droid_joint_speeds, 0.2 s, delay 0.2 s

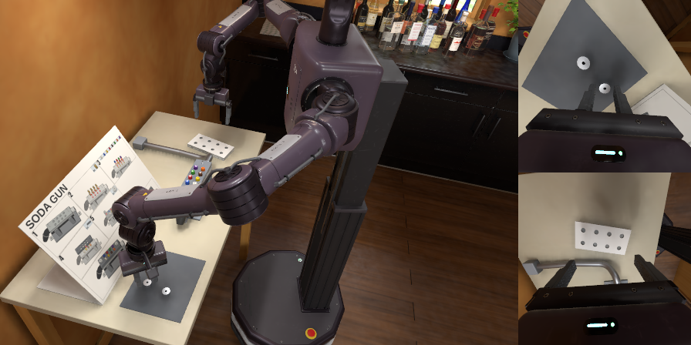R joints 104 69 -119 125 -74 -5 70, 366 -281 1017, 0 0 -100, -96 27 0, 110. L joints 83 48 -115 76 -59 2 53, 512 337 893, 0 0 -100, 92 38 0, 33. Torso joints 860. Base. Camera 314 929 1812, -9 -75 -66, -100 5 9

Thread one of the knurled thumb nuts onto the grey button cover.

[0.00, 0.00, 0.00, 0.00, 0.00, 0.00, 0.00, 0.00, 0.00, -0.02, 0.00, -0.03, -0.01, 0.02, -0.01, 1.00, 0.000, 0.000, 0.000, 0.00]
